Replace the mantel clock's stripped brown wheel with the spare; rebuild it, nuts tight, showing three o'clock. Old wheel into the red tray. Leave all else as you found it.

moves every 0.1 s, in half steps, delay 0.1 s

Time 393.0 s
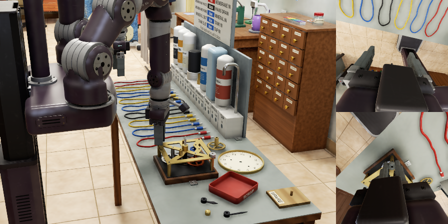C522 R490653572500600500511500599020e484527565 L447616657500600500528500404094e431498628

R497498499501410502500
R497498499501454502500
hold
hold
R497498499500500500515
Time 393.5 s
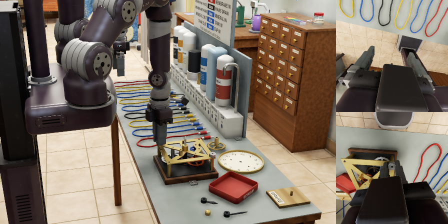C522 R490653572500600500451500587020e485527565 L447616657500600500528500404094e431498628

R497498499500500500508
R499498498502510499500
R498498497503550501500
R499498498500592500500
R499500498500614500500
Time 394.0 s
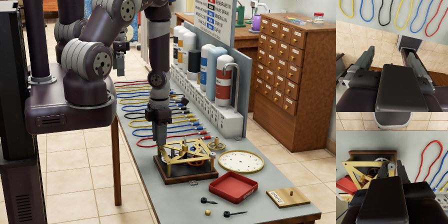C522 R490653572500600500464500593028e484527565 L447616657500600500528500404094e431498628

R499500498500618500500
R501498497500616500500
R501498497500614500500
R498500497500614500500
R499500498500614500500
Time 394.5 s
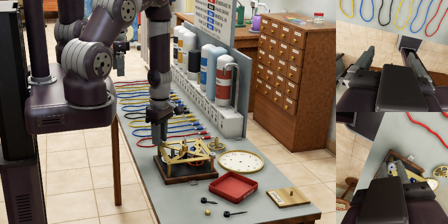C522 R490653572500600500563500578028e484527565 L447616657500600500528500404094e431498628

R499500498500616500500
R498500497500616500500
R498498497500616500500
R501498497500614500500
R501500497500614500500
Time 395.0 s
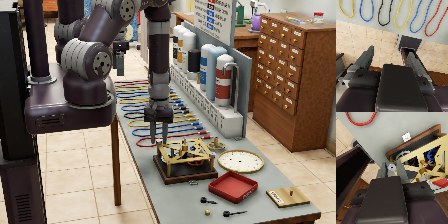C522 R490653572500600500598500482028e484527565 L447616657500600500528500404094e431498628

R499500498500614500500
R499500498500614500500
R498498497500614500500
R498498497500614500500
R499500498500614500500e506500506 Le499500498
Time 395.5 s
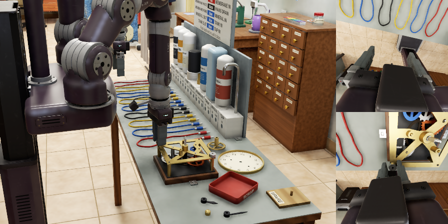C522 R490653572500600500533500406028e484527565 L447616657500600500528500404094e431498628

R501500497500616500500
R500500496500614500500
R498500497502616499500
R499498498502616499500
R499496498500614500500
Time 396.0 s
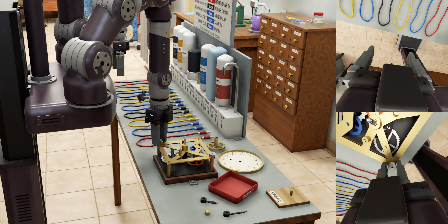C522 R490654572500600500443500418028e484527565 L447616657500600500528500404094e431498628

R499498498500612500500
R501500497499614498500
R501500497499604498472
R499498498500564500500
hold
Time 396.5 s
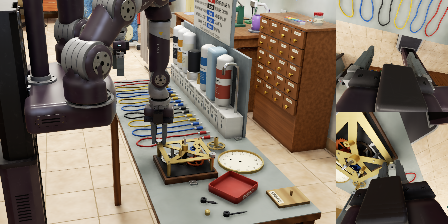C522 R490654572500600500401500517021e484527565 L447616657500600500528500404094e431498628

hold
R502498499502488499500
R502498499502448499500
R502498499500406500500
R502498499500386500500
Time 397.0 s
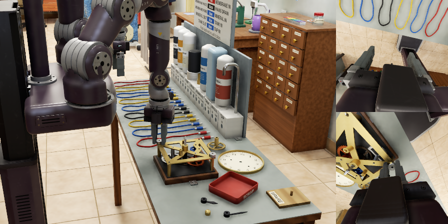C522 R490654572500600500401500513020e484527565 L447616657500600500528500404094e431498628

R502498499500382500500
R502498499501384502500
R500498500501384502500
R500498500501382502500
R500498500500382500500
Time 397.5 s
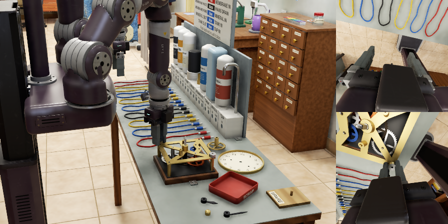C522 R490654572500600500439500421020e484527565 L447616657500600500528500404094e431498628

R501498502500382500500
R501498502500384500500
R501498502502384499500
R501498502502386499500
R501498502500386500500
